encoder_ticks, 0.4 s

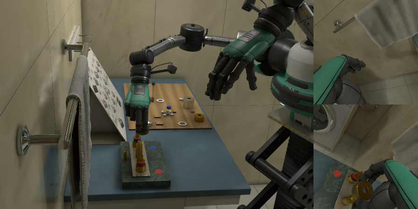R joints 105 41 -98 76 115 -55 -34, 616 -134 156, -1 0 -100, 48 88 -1, 34, tips 15 22 124, 24 72 125, 6 71 125, -10 43 56, -22 42 50. L joints 99 40 -46 93 62 -108 37, 561 206 402, 0 0 -100, -100 0 0, 96, tips 15 12 123, 21 -106 124, 4 -106 125, -13 -107 122, -28 -104 102. Torso joints 214. Base. Camera 1053 780 669, -43 -81 -39, -89 45 5
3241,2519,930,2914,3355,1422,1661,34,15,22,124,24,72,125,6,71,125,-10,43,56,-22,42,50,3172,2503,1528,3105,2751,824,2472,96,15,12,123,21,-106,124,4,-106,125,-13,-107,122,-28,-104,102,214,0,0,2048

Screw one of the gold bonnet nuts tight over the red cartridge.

3211,2351,955,2713,3418,1366,1513,19,17,44,118,23,60,122,6,63,123,-10,43,56,-21,41,51,3176,2501,1529,3105,2752,820,2474,96,15,12,123,21,-106,124,4,-106,125,-13,-107,122,-28,-104,102,213,0,0,2048
